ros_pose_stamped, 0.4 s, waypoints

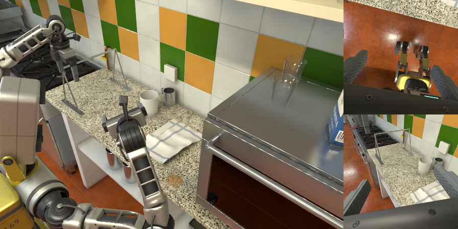R 351 -169 1343, 48 84 -26, 88 -42 23, 110. L 376 222 1329, 0 0 -100, 0 -100 0, 110. Camera -59 -770 1872, 59 54 -61, 68 -74 1
right_pose: {position: {x: 0.3507, y: -0.1688, z: 1.3426}, orientation: {x: -0.631, y: -0.480, z: -0.560, w: 0.241}}
right_gripper: {position: 0.1100}
left_pose: {position: {x: 0.3759, y: 0.2223, z: 1.3292}, orientation: {x: 1.000, y: 0.000, z: 0.000, w: 0.000}}
left_gripper: {position: 0.1100}

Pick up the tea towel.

right_pose: {position: {x: 0.3604, y: -0.1661, z: 1.3348}, orientation: {x: -0.645, y: -0.469, z: -0.557, w: 0.233}}
right_gripper: {position: 0.1050}
